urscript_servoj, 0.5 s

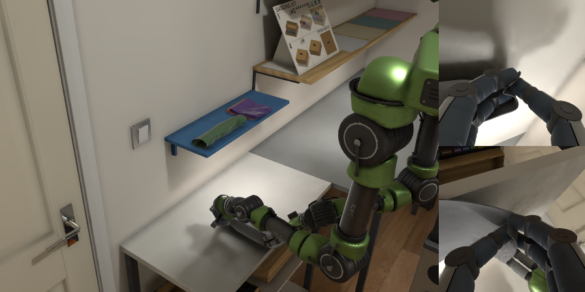R joints -59 -11 101 -41 -78 -17, 399 92 74, 62 51 -60, -28 86 44, 0, tips 0 -5 146, 12 4 147, -12 4 148. L joints -8 -3 92 -4 -22 -155, 598 116 76, 45 -29 -85, 89 17 41, 0, tips 0 6 146, 12 -3 147, -12 -4 148. Torso joints 715. Camera -189 1071 1093, 55 -67 -50, -76 -64 1
servoj([-1.0211, -0.1977, 1.7546, -0.7180, -1.3553, -0.2931]) # right
rq_move(255) # right
set_thumb([0.000, -0.005, 0.146]) # right
set_index([0.012, 0.004, 0.147]) # right
set_middle([-0.012, 0.004, 0.148]) # right
servoj([-0.1464, -0.0574, 1.6117, -0.0629, -0.3754, -2.7028]) # left
rq_move(255) # left
set_thumb([0.000, 0.006, 0.146]) # left
set_index([0.012, -0.003, 0.147]) # left
set_middle([-0.012, -0.004, 0.148]) # left
set_torso([0.715])

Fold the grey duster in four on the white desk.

servoj([-1.1091, -0.1084, 1.5984, -0.7245, -1.3215, -0.1627]) # right
set_thumb([0.000, 0.009, 0.140]) # right
set_index([0.012, -0.006, 0.143]) # right
set_middle([-0.012, -0.008, 0.143]) # right
servoj([-0.0050, -0.0581, 1.5842, 0.1684, -0.4430, -2.8864]) # left
set_thumb([0.000, -0.007, 0.139]) # left
set_index([0.012, 0.006, 0.143]) # left
set_middle([-0.012, 0.007, 0.143]) # left
